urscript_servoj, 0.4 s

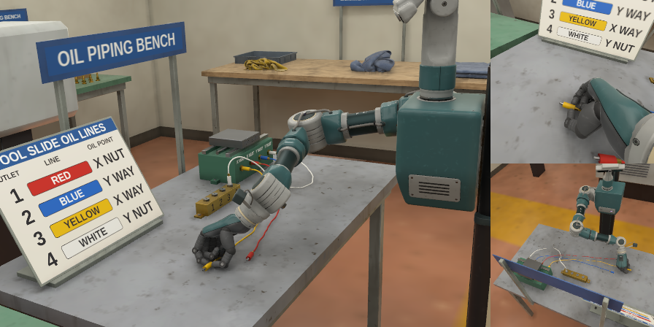R joints 80 -1 -102 94 -147 68 -55, 490 272 -4, 4 47 -88, 100 -8 1, 1, tips 18 34 106, 18 58 108, 7 43 74, -10 40 66, -21 39 59. Torso joints 585. Base. Camera -113 1278 619, 42 -85 -31, -90 -43 -5
servoj([1.3986, -0.0217, -1.7761, 1.6378, -2.5701, 1.1879, -0.9593])
rq_move(252)
set_thumb([0.018, 0.034, 0.106])
set_index([0.018, 0.058, 0.108])
set_middle([0.007, 0.043, 0.074])
set_ring([-0.010, 0.040, 0.066])
set_little([-0.021, 0.039, 0.059])
set_torso([0.585])
set_base([0.000, 0.000, 0.0000])

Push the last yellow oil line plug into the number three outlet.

servoj([1.3965, -0.0223, -1.7780, 1.6372, -2.5704, 1.1882, -0.9582])
rq_move(254)
set_thumb([0.018, 0.041, 0.104])
set_index([0.020, 0.051, 0.105])
set_middle([0.007, 0.043, 0.071])
set_ring([-0.010, 0.040, 0.063])
set_little([-0.021, 0.039, 0.057])
set_base([0.000, 0.000, -0.0001])
